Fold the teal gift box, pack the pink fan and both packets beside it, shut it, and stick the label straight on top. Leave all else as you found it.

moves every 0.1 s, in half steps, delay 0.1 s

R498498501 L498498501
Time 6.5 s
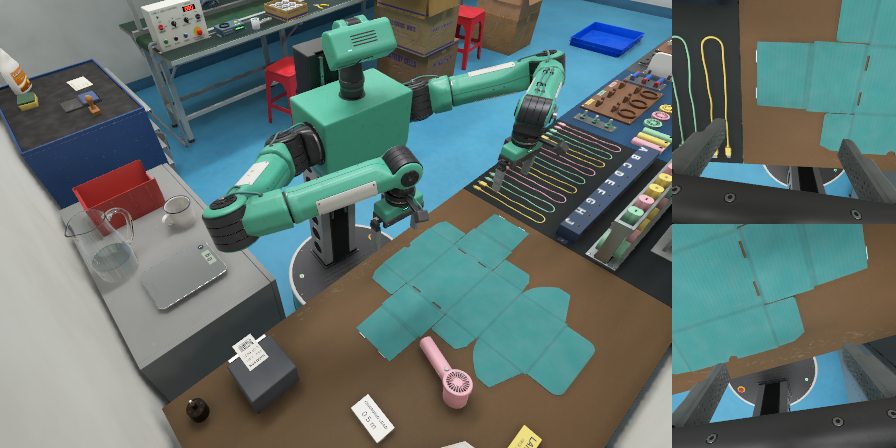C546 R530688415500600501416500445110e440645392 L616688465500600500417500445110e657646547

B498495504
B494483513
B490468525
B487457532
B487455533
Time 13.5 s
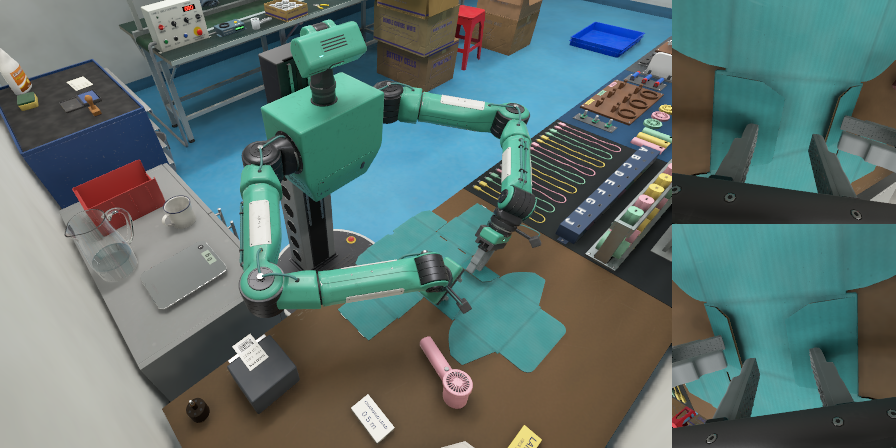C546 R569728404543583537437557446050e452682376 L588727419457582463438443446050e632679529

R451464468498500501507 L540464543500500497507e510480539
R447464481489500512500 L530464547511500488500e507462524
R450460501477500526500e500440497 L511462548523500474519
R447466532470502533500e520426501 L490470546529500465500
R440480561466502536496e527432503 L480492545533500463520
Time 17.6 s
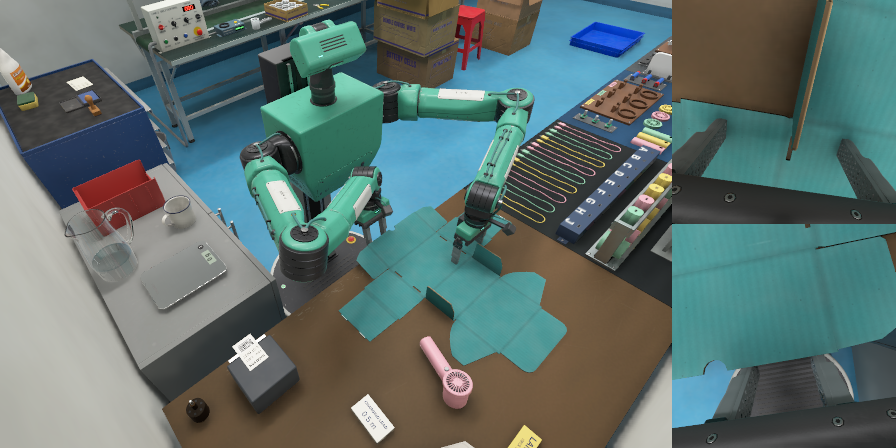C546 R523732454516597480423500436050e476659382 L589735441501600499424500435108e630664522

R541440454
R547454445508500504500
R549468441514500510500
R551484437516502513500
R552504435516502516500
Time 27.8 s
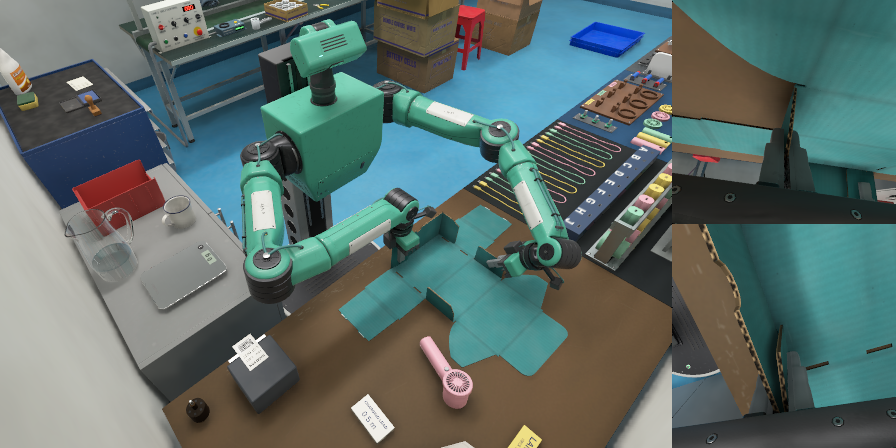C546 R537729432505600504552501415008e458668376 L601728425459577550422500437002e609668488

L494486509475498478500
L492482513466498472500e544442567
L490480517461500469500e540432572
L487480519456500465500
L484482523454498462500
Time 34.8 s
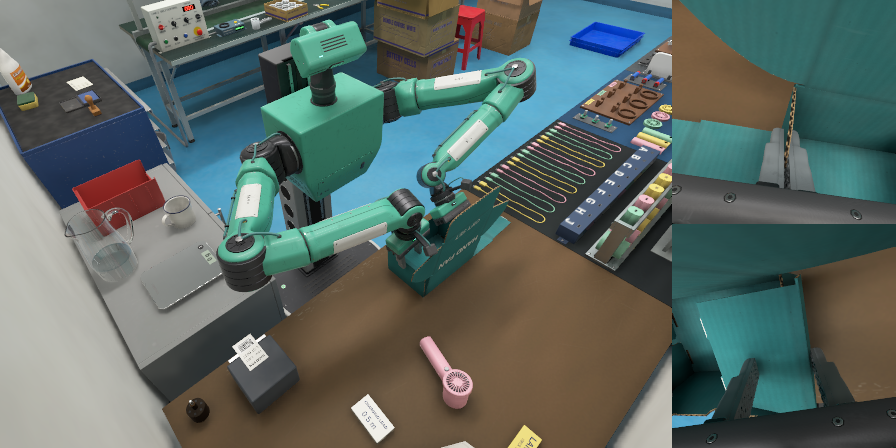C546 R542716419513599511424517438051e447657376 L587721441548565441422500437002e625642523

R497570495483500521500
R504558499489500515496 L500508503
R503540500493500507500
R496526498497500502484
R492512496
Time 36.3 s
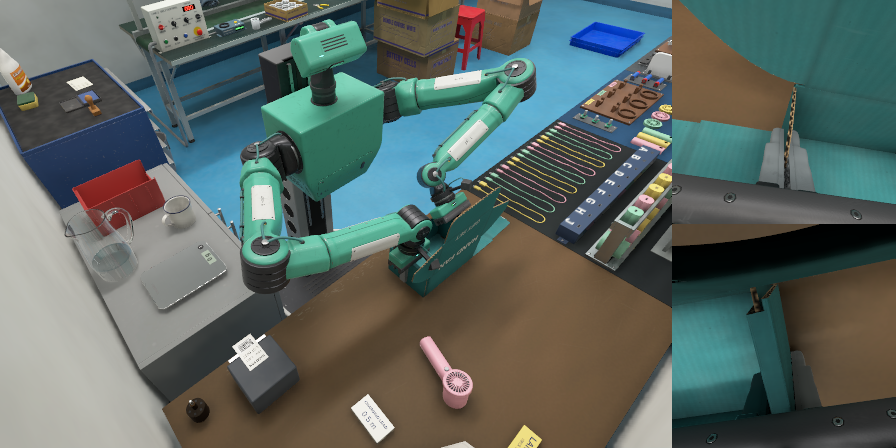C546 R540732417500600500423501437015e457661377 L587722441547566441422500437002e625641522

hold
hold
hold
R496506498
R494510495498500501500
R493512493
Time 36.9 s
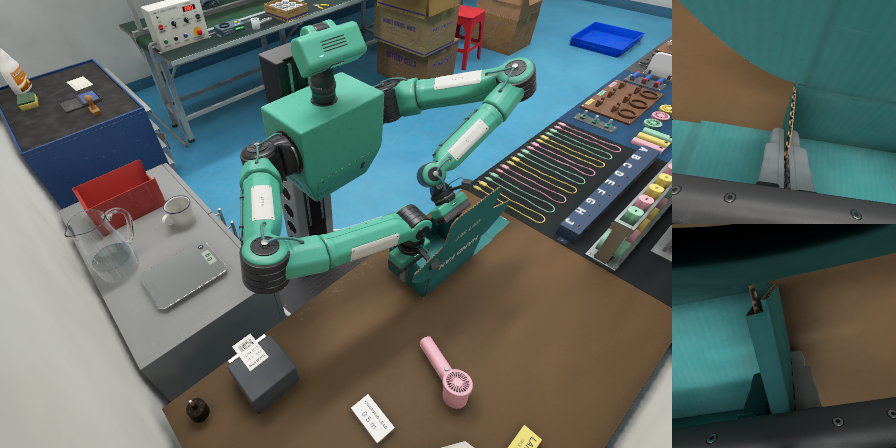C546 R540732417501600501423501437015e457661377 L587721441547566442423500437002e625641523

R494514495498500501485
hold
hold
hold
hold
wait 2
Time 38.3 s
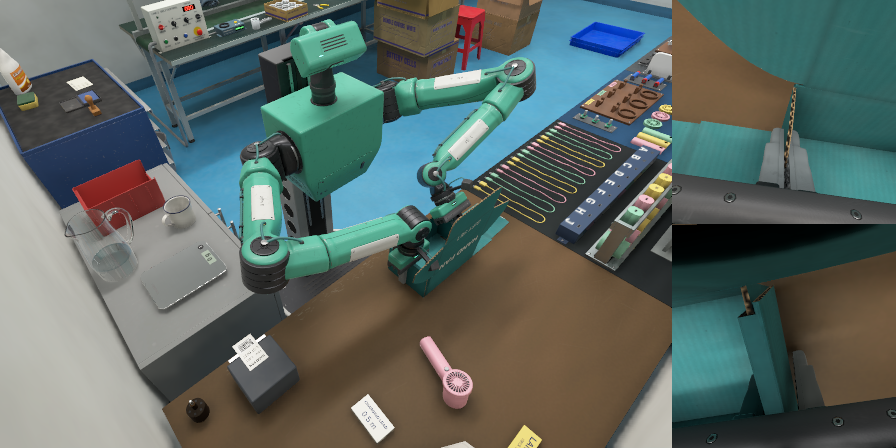C546 R540733416500600500423500437019e457661377 L587721441547567442422500437002e625641523

hold
hold
R502498499500498500500 L497496500496500498524
R507488500500494500500 L493490505496500498527
R507486500 L484462519
R501490502500498500495 L478434535500500500500e495456531
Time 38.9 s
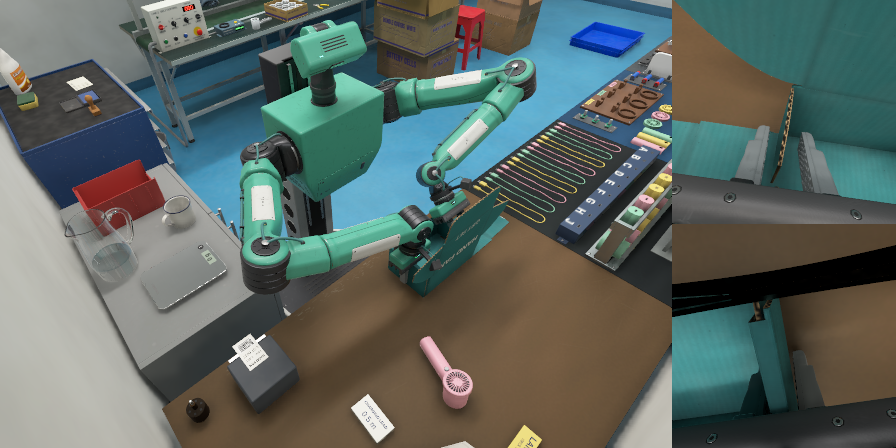C546 R541732416500600500424500435019e457661377 L586720441547566442422500437029e625641523

L490434548502500510500e505458567
R497498502500500500494 L512454560503500522493e522482612
L545480571506500537500e532514665
R502500503500500500495 L565498579510502546495
R502502503500500500495 L573510581508506550500
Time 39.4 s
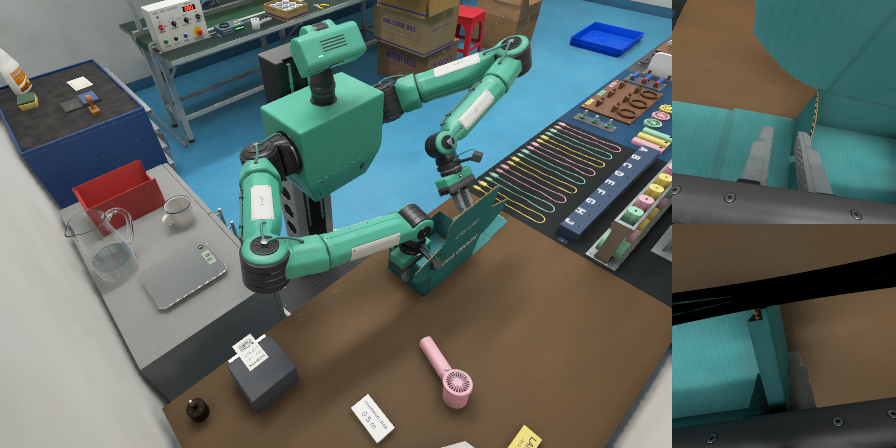C546 R541731416500600500424500435009e457660377 L590709456533576444424487437017e629635547

R500502503500500500495 L573518576508510550494
L572528572508514550500
L572532569508516550497
L572536569508518550500
L571536567507520549494e483546556
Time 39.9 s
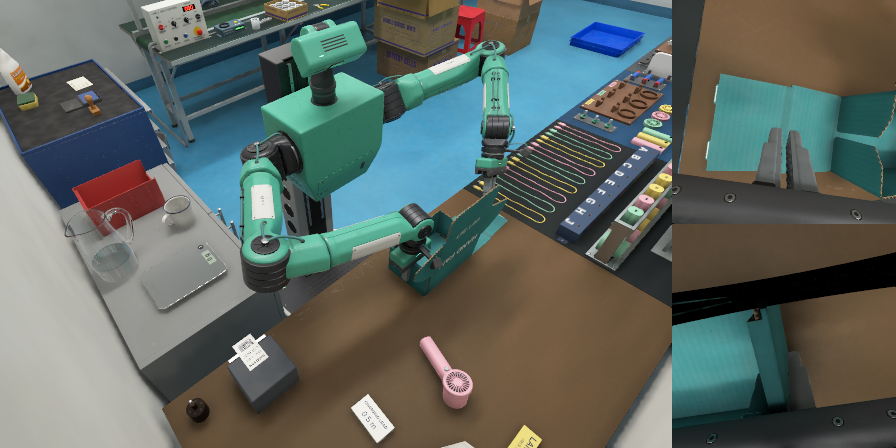C546 R541731416500600500424500435009e457660377 L609715476489585449430457443006e628656592

L570534566505520550500e491532528
L565528562506518547500e499518506
L539516539503512529500
hold
L496498501
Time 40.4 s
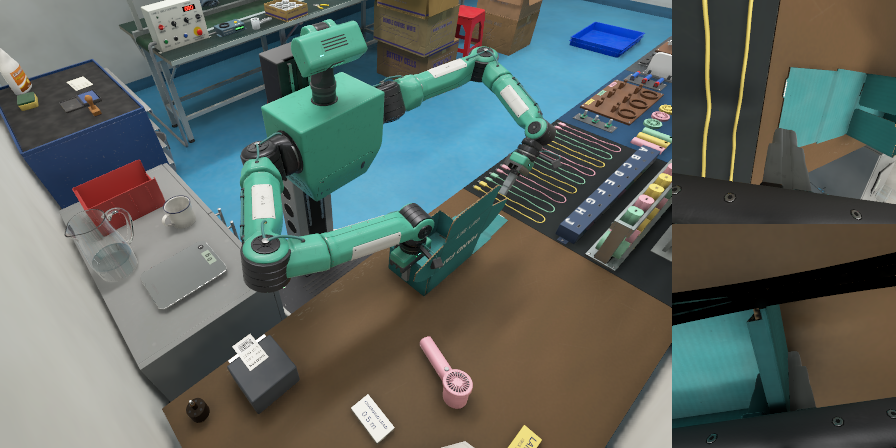C546 R541731416500600500424500435009e457660377 L625723490452576457442435450000e625664601

R497502500
hold
hold
L496498498
hold
hold
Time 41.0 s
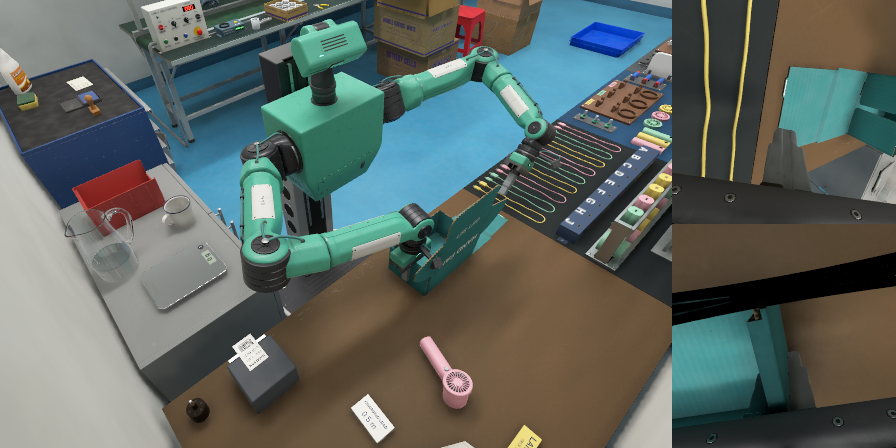C546 R541731416500600500424500435009e457660377 L625723489452577457442436450000e625664601

hold
R496502498504500495500 L495516503
R496502498508500490500 L492534506e501516502
R495502496511500488500 L492542506500498500500
R495502496511500488500 L491538504
L476522487
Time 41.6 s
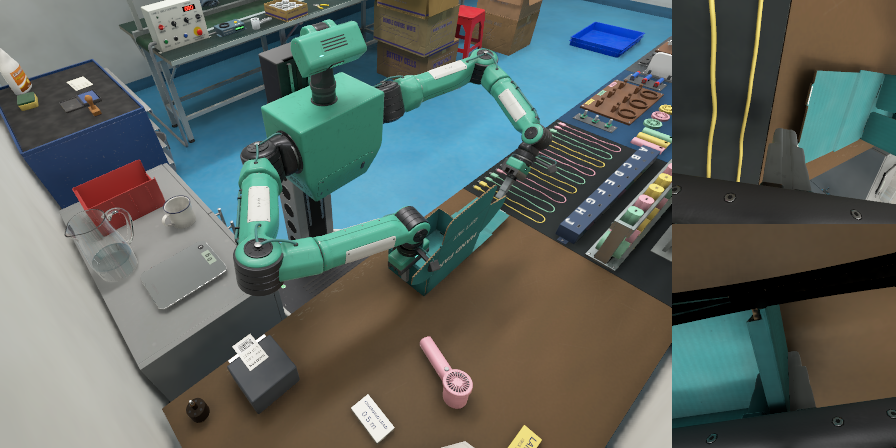C546 R541731416506600505425508435009e452662376 L624728490452577457442436450000e625667601

L462504470
R498502501497500502500 L459488465
R498502501495500503500 L465476471
R500502500491500508500 L474462479
R501502502490500510500 L480448485500500500520
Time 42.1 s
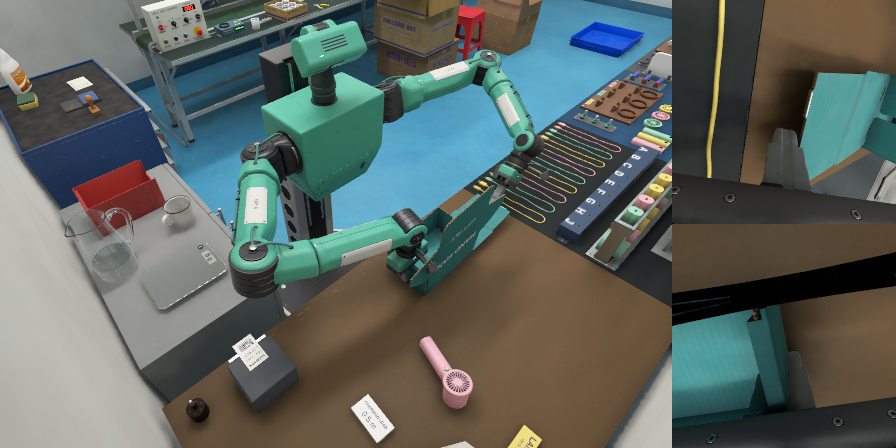C546 R540731416507600506425509435009e451663376 L616729484453577457442436449000e627666597

R503502505493500507500 L477434482
R501502504495500503500 L474422479500500500540e504476488
L463416472502500499532e506462474
L455418463505500494535e510454459
L444428451508500490500
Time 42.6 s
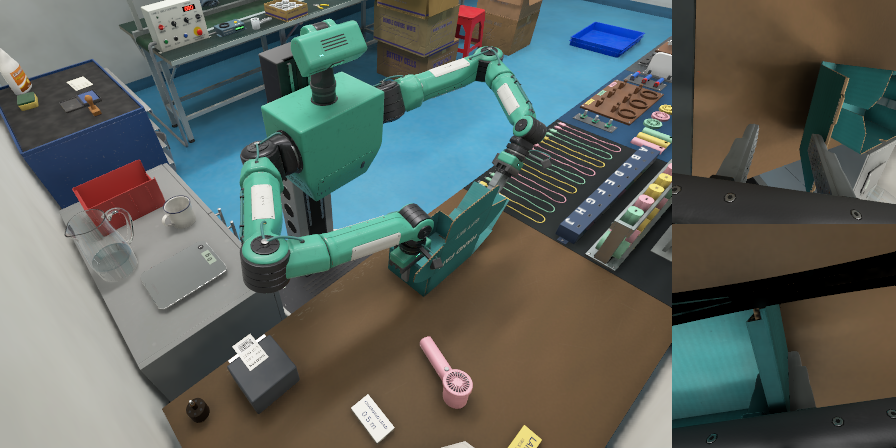C546 R541731416500600500424500435009e457660377 L610712479453577457442437449050e628660594

L437438444509500489500
L429452440511500488500
L424462436512500486500e505426399
L422476433512500486500
L423488434512500486500
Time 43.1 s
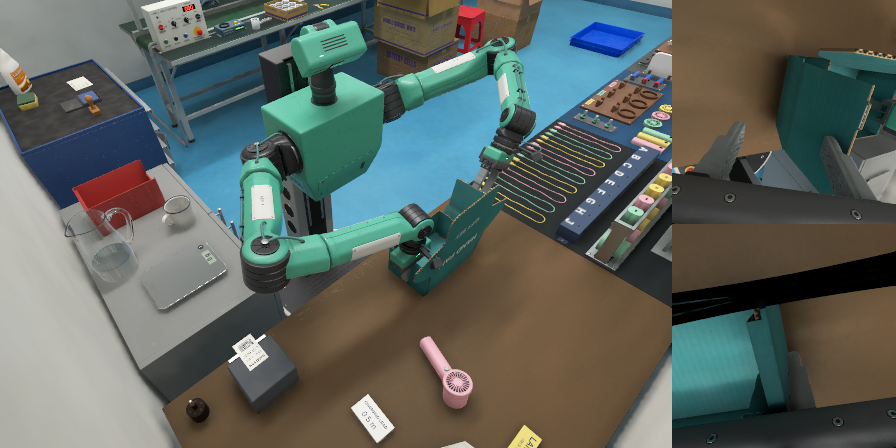C546 R541731416500600500424500435009e457660377 L594698465462586465436449443074e630645574

L434512444512500486500
L449536458511500485500e484460399
L465556471513500484500e483468412
L477564482515500483495
L489570491518500480500
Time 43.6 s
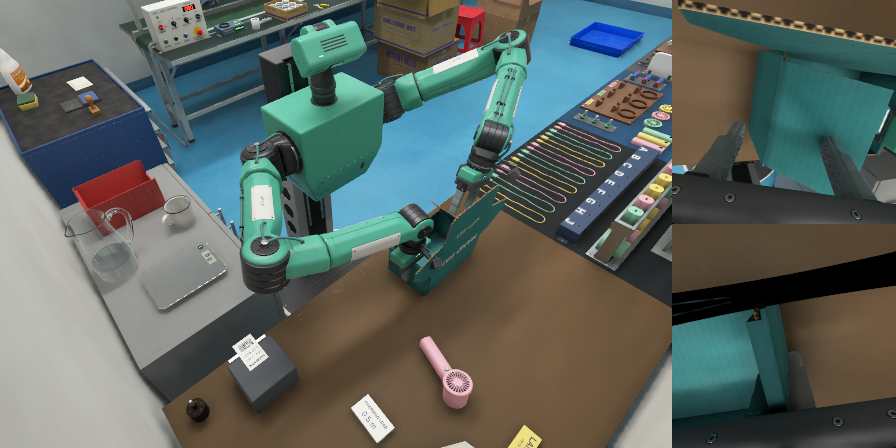C546 R541731416500600500424500435009e457660377 L579703451475594476430465438074e627631548

L496572498520500476481
L501572504522500475500e473486419
L506570508522500475495e472490422
L504568502518500480500e475500425
L499554496512500486495
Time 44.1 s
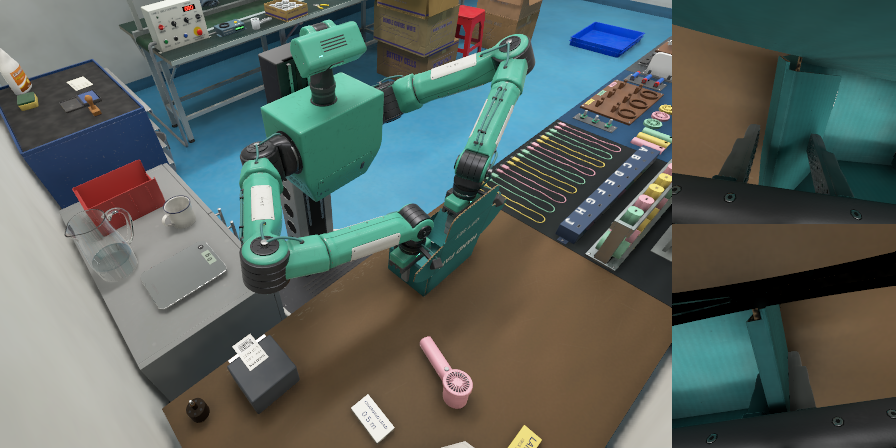C546 R541731416500600500424500435009e457661377 L578721450494600493426491434046e621628528

L500538497507500493500
L503528505502500496484
L506514508
L507504510500500500490e514520510
L510500510
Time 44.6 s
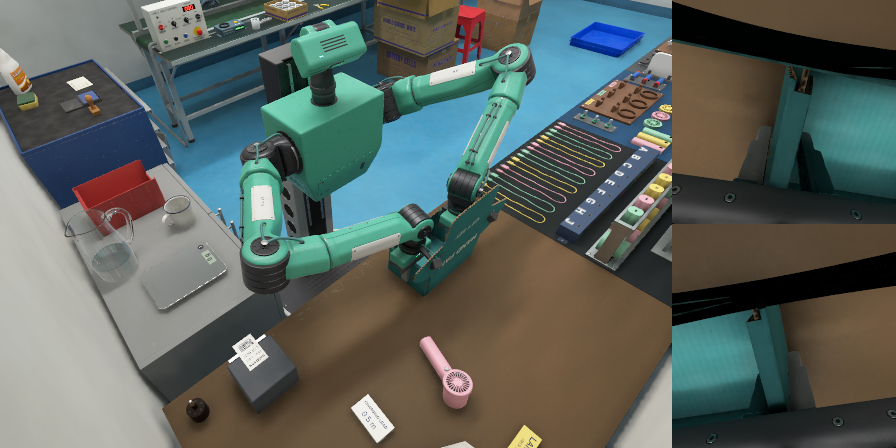C546 R541731416500600500424500435009e457660377 L579731450501600499426500433026e619630519

L510504510
L508508509
L507514507
L507518507
L507518507502500499483
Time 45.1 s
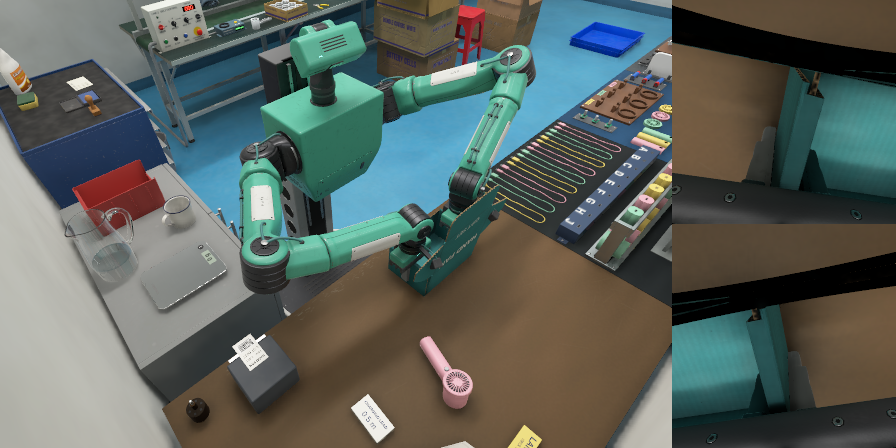C546 R541731416500600500424501435009e457661377 L579731450500600499425499433017e621632521

hold
hold
L503518505
hold
hold
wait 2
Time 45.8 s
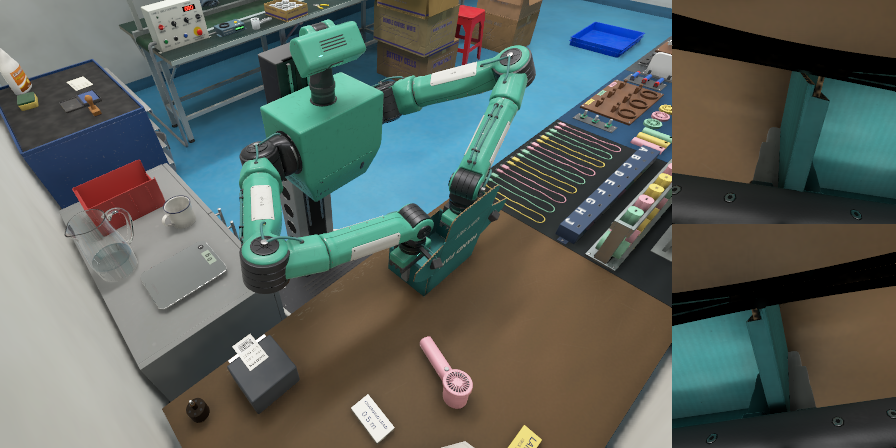C546 R541731416500600500424500435009e457661377 L580732451500600499425500434009e621632521

L503518505500498500510
hold
hold
hold
hold
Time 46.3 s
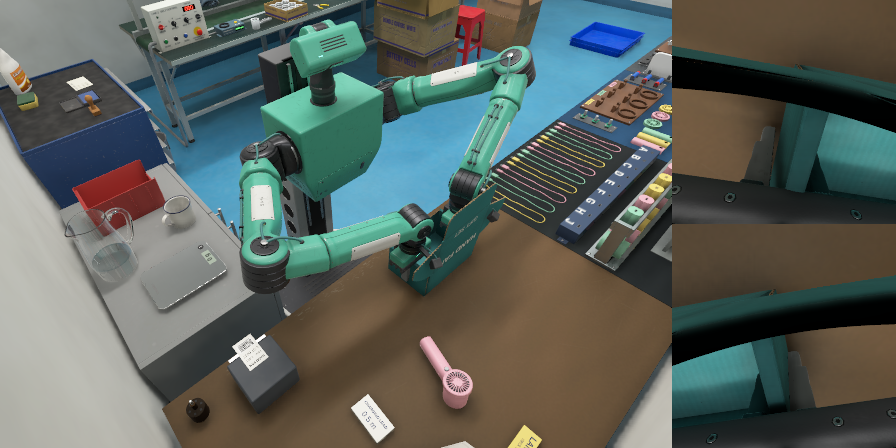C546 R541731416500600500424500435009e457661377 L580732451500600500425500433019e621633521

hold
hold
hold
R498498501498500501511 L500500500499500498506
R497490502498498501519 L497482500499500498509
R497462502 L495450496
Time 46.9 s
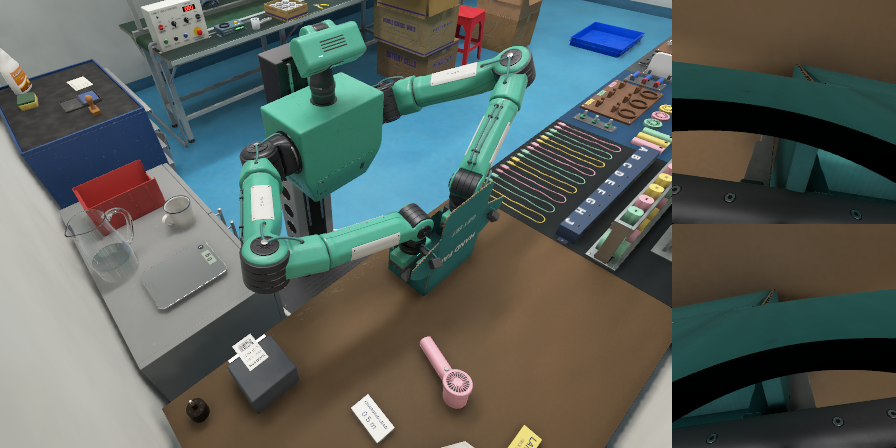C546 R541731416500600500424500435013e457661377 L580732451501600500426501433020e621632521

R495430503499498498504e491462504 L494420499498500501500e493464525
R490410500e486452505 L496406508e492458535
R485408493500500500515e479456505 L501406519500500500504e495464542
R470426477499500498500 L507422541e503474561
R450446459496500498523 L515446567e512484580
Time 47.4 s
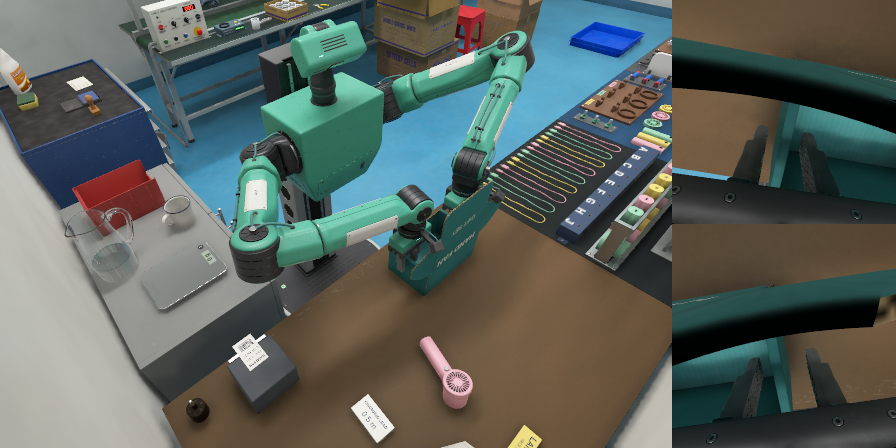C546 R539714415500600500425500434047e453651378 L580713452501600499425500433032e619624529

R426468442496500498500 L522468594e519498601
R410482431495500496522 L527484615500500500504e522512619
R412494422494500495500 L529494626e519524633
R426498422494500495513 L529496629502502499500e521548639
R451500419495500496500 L529496629e520576644
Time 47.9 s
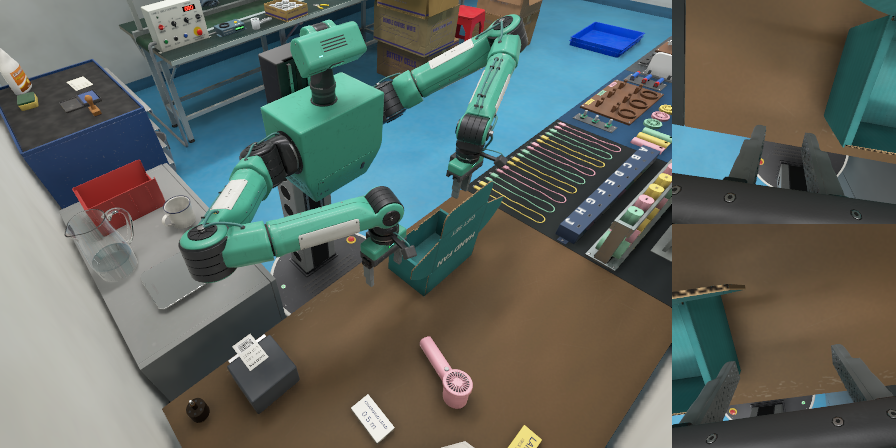C546 R520705399504600496425500434090e427651378 L585705477500600499425499434036e623624558

R479500417493502497506 L530498630503500500504e511598648
R511502417493502497500 L533498631503500500500
R538502418494500495500 L528498621
R564504417494500495500 L515498577
R583506413492500496500e579498487 L505500528
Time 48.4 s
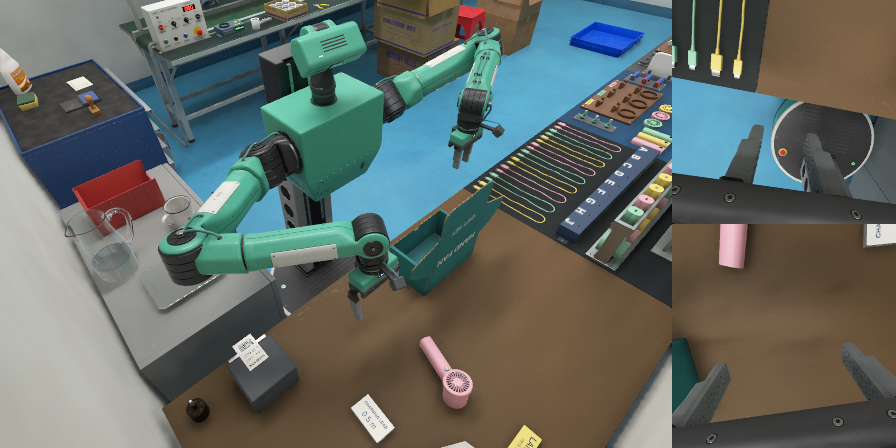C546 R518706377509599491425501434109e419655379 L593704510500600499425499434040e624649598

R596508411492500496500e594498488 L501500502
R598508413493500493500e595498493
R598504417493500493500
R598502417491500494500
R600504416491500494500
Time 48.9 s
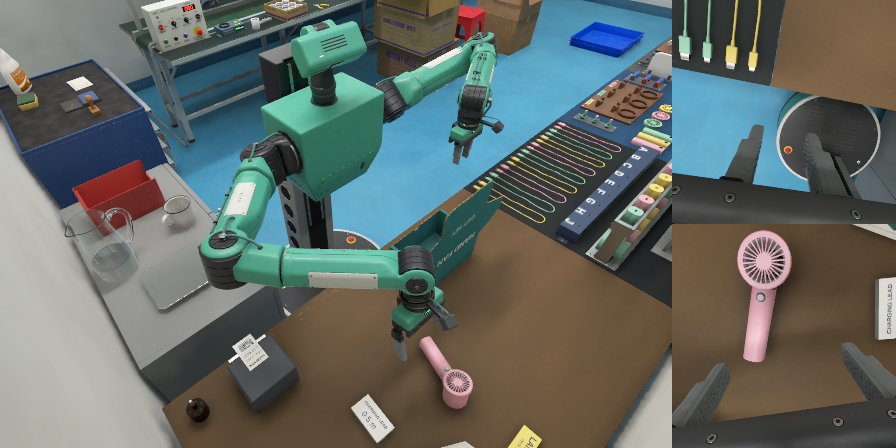C546 R541708354513598486425500434109e442655376 L594704513501600500425500434040e623652602

R600506416493500493500
R600504413492500491500
R593504420491500494500
R559502452
hold
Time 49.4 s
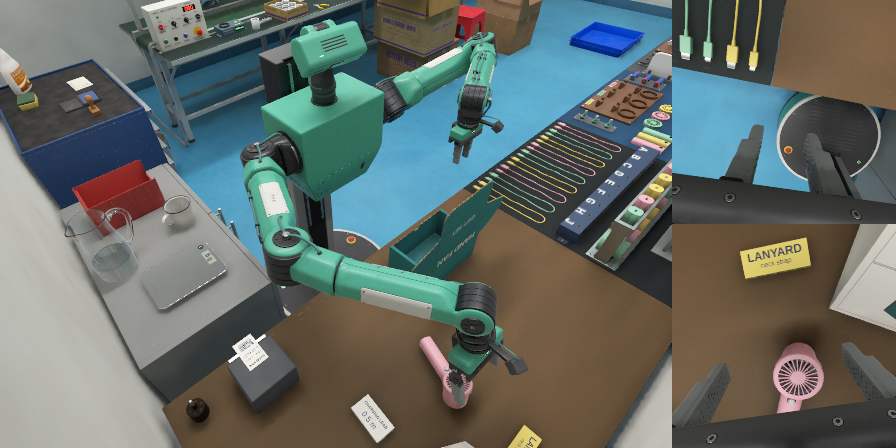C546 R567710331517597481425500434109e472659381 L594704514501600500425500434040e623652602

hold
R497496502498500497500
hold
hold
hold
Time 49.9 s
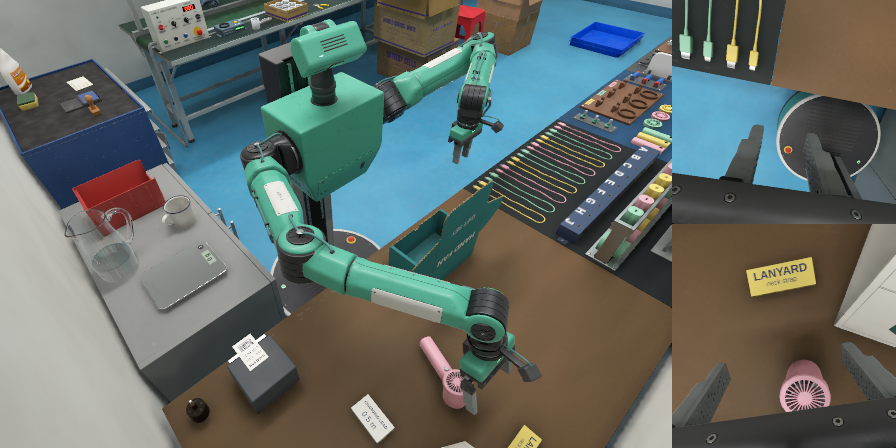C546 R570710329518596479425500434109e475660382 L594704514501600500425500434040e623652602

hold
R498496501
R498496501 L500496503
hold
R497498502 L498498501
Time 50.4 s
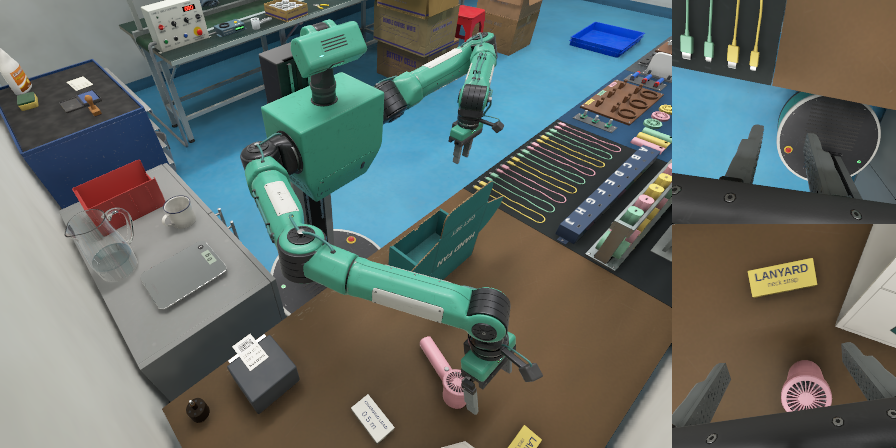C546 R570710329518596479425500434109e476660382 L594704514501600500425500434040e622652602

hold
hold
B504499501
B514496502
B527492503
